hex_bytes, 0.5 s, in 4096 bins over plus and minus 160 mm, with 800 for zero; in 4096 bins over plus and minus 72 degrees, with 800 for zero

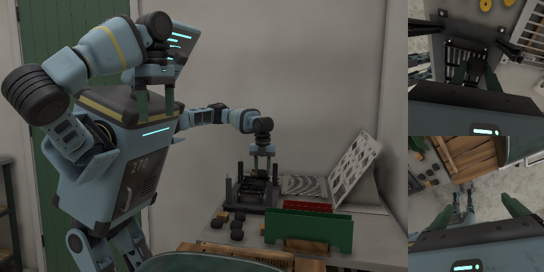R -118 90 823, 0 100 0, -41 0 -91, 110. L 253 419 1421, 0 100 0, 96 0 -28, 40. Base. Camera 532, 0 18 98, 100 2 0

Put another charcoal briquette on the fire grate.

8008008008008008000007F37F48C07F680B800A83800800800
